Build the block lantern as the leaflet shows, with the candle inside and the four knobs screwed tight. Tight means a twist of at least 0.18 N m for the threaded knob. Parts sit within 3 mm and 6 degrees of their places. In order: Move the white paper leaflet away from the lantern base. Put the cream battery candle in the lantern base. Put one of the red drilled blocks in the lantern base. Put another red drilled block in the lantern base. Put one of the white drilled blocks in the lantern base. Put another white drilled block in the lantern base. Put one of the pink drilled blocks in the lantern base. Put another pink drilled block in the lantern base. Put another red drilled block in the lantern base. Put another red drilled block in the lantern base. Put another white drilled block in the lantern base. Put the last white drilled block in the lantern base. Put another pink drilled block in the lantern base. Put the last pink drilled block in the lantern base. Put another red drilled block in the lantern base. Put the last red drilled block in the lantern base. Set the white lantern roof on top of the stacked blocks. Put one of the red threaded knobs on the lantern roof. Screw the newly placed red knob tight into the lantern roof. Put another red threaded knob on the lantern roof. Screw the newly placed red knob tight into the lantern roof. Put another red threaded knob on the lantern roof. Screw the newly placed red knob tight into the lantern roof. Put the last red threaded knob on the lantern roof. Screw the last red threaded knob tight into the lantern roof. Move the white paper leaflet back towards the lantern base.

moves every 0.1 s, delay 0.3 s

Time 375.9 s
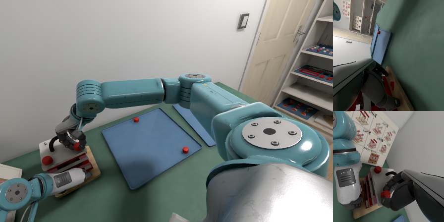C537 R427603339501600500405500531017t515532624i524563625m507565625e519559354 L423633324471586542419502441046t510495624i513411625m506457573e422575224 E441537

R499501501500484500500t500501500i500501500m500501500
R500501501500454499500t500499500e535490513
R501501502500444499500t500499500i500502500m500502500
R500501502500445500500t499498500i500502500m500503500
R500501502499448500500i500502500e518488506
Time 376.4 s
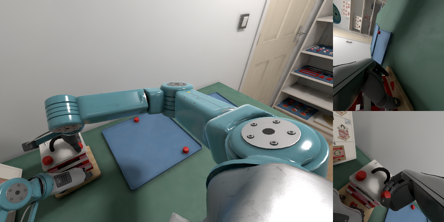C537 R427603339500600500436500577019t515530624i524563625m506565625e510563350 L423633325471586542419502441046t510495624i513411625m506457573e423575224 E441537

R499501501499451500500
R498502501499453500500m501504501
R498501501499454500500t500499500i500501500m500501500
R499500502499451500500t500498500m500499500
R498501501500448500500t500501500m500500501
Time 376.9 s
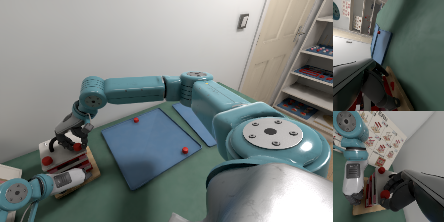C537 R427603340500600501400501492024t515528624i524567625m506568625e521557354 L422634325471586542419502441046t510495624i513412625m506457573e423575224 E441537

R498501501500445500500t500503500i500496500m500496500
R498501501500444500500t500503500m500495500
R499500500500472500500i499500500m500499499
R500500500500516499500t500506498i499499499m500499499e517499508
R501501502501546499500t501512497i499498499m500498499
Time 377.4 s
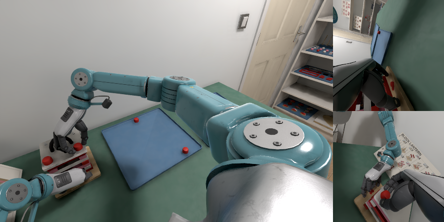C537 R426603340500600500446500416025t515528624i524567625m507568626e506559350 L423634325471586542419502441046t510495624i513412625m506457573e423575224 E441537

R501501501500555499500t501513497i499496499m500496499
R500500499500553500500t502511497i499495499m500495499
R499500499500549501500i499494499
R499501499500547501500t503511497i500493499
R499501499499547501500
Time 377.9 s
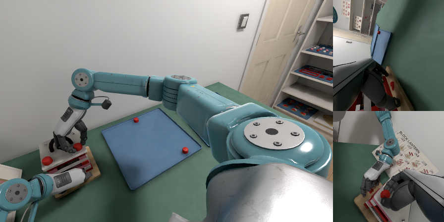C537 R426604340501600501426501433019t514532624i523565625m507565624e512558352 L422634324471586542419502441046t510495624i513412625m506457573e423575224 E441537

R499501499500548501500
R499501499500550500500t503511497i499495498
R498501500500554500500t504509498i499496499
R498501500500557500500t504507498i499497499m499497499
R498500500501558500500t503506498m499498499
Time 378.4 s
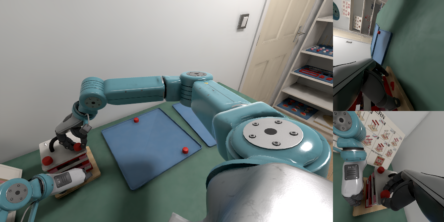C537 R427603340501600500401501514018t513532624i524564625m507564625e521557354 L422634325471586542419502441046t510495624i513412625m506457573e423575224 E441537

R498500500501529500500t501503499i500498499m500499499e476503492
R498500501501484500500t499500500i500499500m501500500
R499500501500453500500t500499500i500501500m501501500
R500501501500444500500t500499500i500502500m500502500
R500501501500446501500t500498500i500502500m500503500e530488509
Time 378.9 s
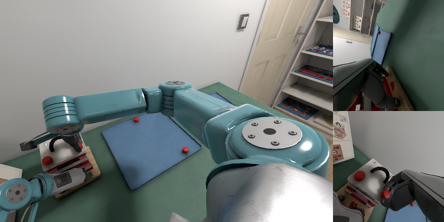C537 R427603339500600499446501584019t514531624i524565625m506564625e507562349 L423634325471586542419502441046t510495624i513412625m506457573e423575224 E441537

R500501501500450501500i500502500
R498500501499453501500i500501500m501503500
R497501501499454500500
R498501502500454500500t500498500
R499501502500452500500
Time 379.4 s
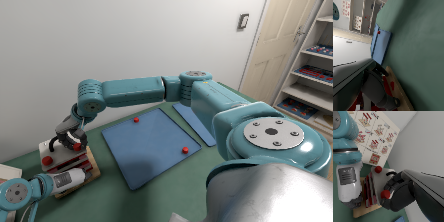C537 R427603339500600501400500510024t514528624i524567625m506567625e521557354 L422634324471586542419502441046t510495624i513412625m506457573e422575224 E441537

R499501501500448500500m500499500
R499501500500445500500t501503500i500496500m499496500e452498485
R499501500500443500500
R499500501500468500500m499496500
R499500500500512499500t501503500i499500500m500499500
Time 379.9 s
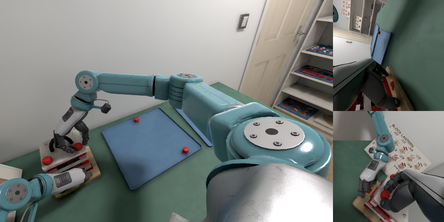C537 R427603340500600500422500438027t514527624i524568625m507569625e511558352 L423634325471586542419502441046t510495624i513411625m506457573e423575224 E441537

R501501501501544499500t501508498i499498499m500499499
R501501501501554500500t501511497i499496499m500498499e552500519
R500500500500553500500t501511497i499494498m500496498
R499500500499549501500i499493498m500494498
R499500500499545501500
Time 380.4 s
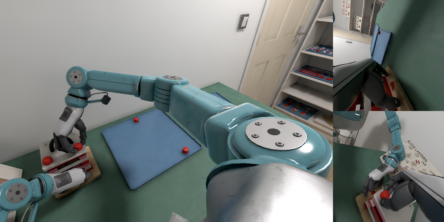C537 R426603340500600500443500418020t515529624i523565625m506565625e506558350 L422634325471586542419502441046t510495624i513412625m506457573e423575224 E441537

R500500500500545500500
R500500500500547500500t502511497m500496499
R499500500500550500500
R499501501499554500500
R498500501499557500500
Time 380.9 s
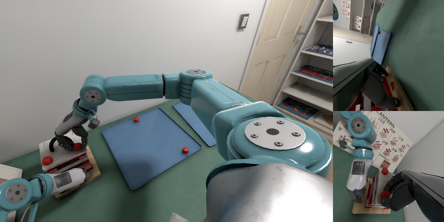C537 R427604340501600500401501485018t514531624i524564625m506564624e521556355 L423634325471586542419502441046t510495624i513412625m506457573e423575224 E441537

R498500501500558500500
R499500501501547500500e461505486
R499500501501525500500
R500500501500508499500t504510497m499495498
hold
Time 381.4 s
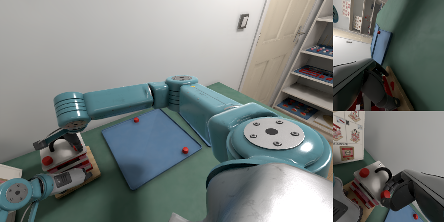C537 R426603339500600499438501579018t514531624i524564625m506564625e509560351 L423634325471586542419502441046t510495624i513411625m506457573e423575224 E441537

Rt503506499i499496499m500497499
hold
hold
Rt501504499i500497499m500499499
R499501501500496500500t500501500i500499500m499500500
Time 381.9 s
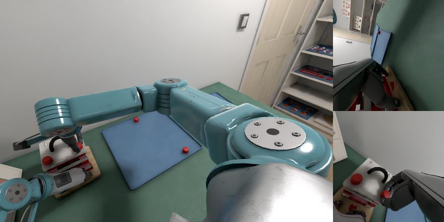C537 R427603339500600500457500590018t516531624i524564625m506563624e504560348 L423634324471586542419502441046t510495624i513411625m506457573e423575224 E441537

R499501501500477500500t500499500i500501500m499501500
R500501501500456500500t500499500i500502500m500502500
R500502501500445500500t500498500i500503500m500502500
R500502501500443500500i500502500e535490510
R500501501499447500500t500499499
R500500502499452500500t500498500e512489504
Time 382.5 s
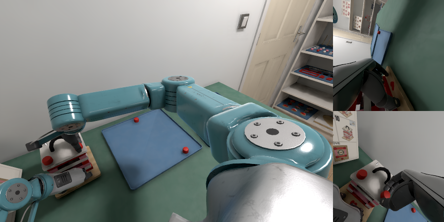C537 R427603339500600500430500572021t516529624i524565625m505565625e511559352 L423634325471586542419502441046t510495624i513411625m506457573e423575224 E441537

R498501501499454500500t500499500m501503501
R497502500499455500500i500499500m501503500
R498501501499455500500
R499500502499452500500t500499500
R499501501500448500500t499501500i500499500m501500501
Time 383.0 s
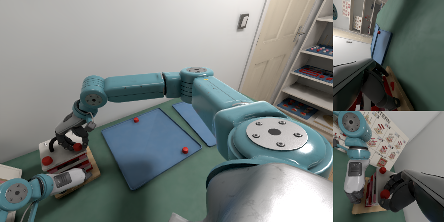C537 R427603340500600501400501495025t516527624i524568625m505566625e521554355 L422634324471586542419502441046t510495624i513412625m506457573e422575224 E441537

R499501500500445500500t499503500i500496500m500497501
R499501500500446500500
R499501500500480500500t500503500i500499500m500499500e478495492
R500501501501524499500t501507498i499497499m500498498
R502501502501549499500t501513497i499495499m500496498
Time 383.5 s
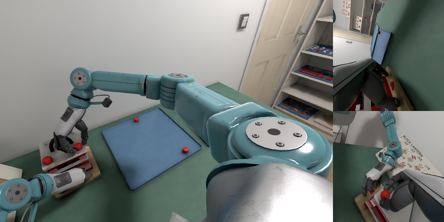C537 R427604340500600500449500414024t515527624i524566625m506567625e505557350 L423634325471586542419502441046t510495623i513411625m506457573e423575224 E441537

R501501501500555500500t502513496i499494498m500495498
R499500500499552500500t502511497i499493498
R499500500499548501500m500495499e528491508
R500501499500545501500
R500501499500544500500
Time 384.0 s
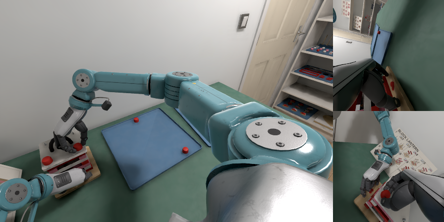C537 R427604340501600501424501436018t514531624i524565625m506564624e513556353 L423634324471586542419502441046t510495623i513412625m506457573e423575224 E441537

R499501500499545500500
R499500500500549500500
R498501501500554500500
R498501500500557500500t503509498
R498500500500558500500t503508498i499495499m500497499
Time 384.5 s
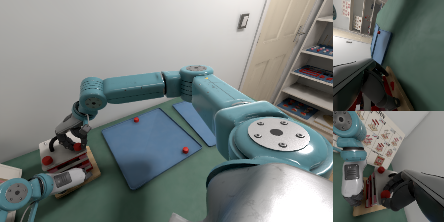C537 R427603339501600500401501514018t513531624i524564625m507564625e521553355 L423634324471586542419502441046t510495624i513411625m506457573e422575224 E441537

R499500501500529500500t501504499i500498499m500499499
R499500501501484499500t500501500i500501500m500501500
R500501501500454499500t500499500m500501500
R500501501500444499500t500499500i500502500m500502500e537491511
R500501501500445500500t500498500i500502500m500502500
